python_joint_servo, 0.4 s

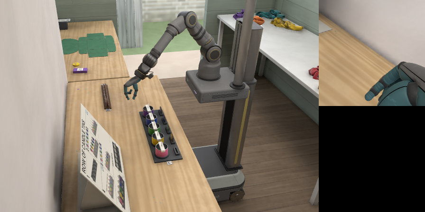R joints -4 32 24 97 -54 18 73, 568 221 120, 3 24 -97, 100 -3 3, 6, tips 13 26 104, 13 53 105, 5 37 62. Torso joints 588. Base. Camera 746 1657 971, -19 -83 -53, -98 22 1
arm.servo_j([-0.062, 0.566, 0.414, 1.694, -0.950, 0.315, 1.272])
arm.gripper.move(0.006)
arm.move_thumb(0.013, 0.026, 0.104)
arm.move_index(0.013, 0.053, 0.105)
arm.move_middle(0.005, 0.037, 0.062)
torso.move(0.588)
base.move(0.000, 0.000, 0.000)

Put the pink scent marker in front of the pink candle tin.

arm.servo_j([0.412, 0.900, 0.802, 1.379, -0.727, 0.398, 0.658])
arm.move_thumb(0.013, 0.025, 0.104)
arm.move_index(0.013, 0.052, 0.105)
